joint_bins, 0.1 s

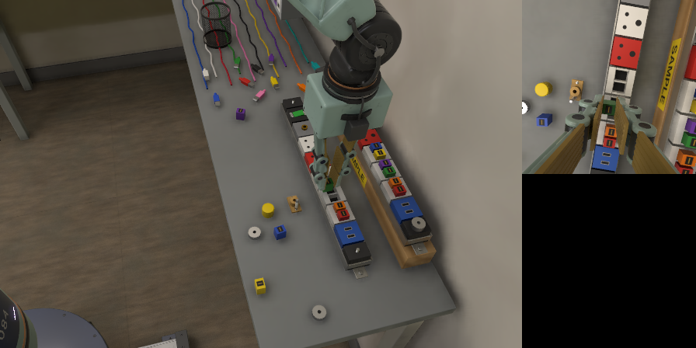R joints -4 39 99 1 43 92, 814 65 84, -2 1 -100, 100 3 -2, 18. Torso joints 28. Base. Camera 532 -459 817, 16 60 -78, 97 -25 1

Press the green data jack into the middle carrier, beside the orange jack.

129 129 126 128 129 129 14 128 128 128 128
